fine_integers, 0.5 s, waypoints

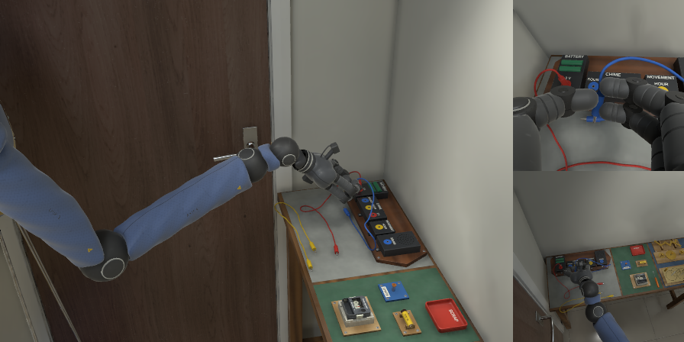R 1013 -34 115, 78 4 -62, -9 -98 -17, 0, tips 0 -12 158, 15 10 159, -15 12 159. Base. Camera 309 -1303 1092, 27 80 -54, 94 -34 -4
101257,-3415,11509,-27229,2319,-13049,36,0,-1187,15767,1517,1022,15933,-1517,1176,15927,0,0,0

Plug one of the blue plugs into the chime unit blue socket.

103729,-2328,10995,-25070,-1974,-19401,45,0,595,14481,1517,-557,14946,-1517,-493,14998,-79,1,4
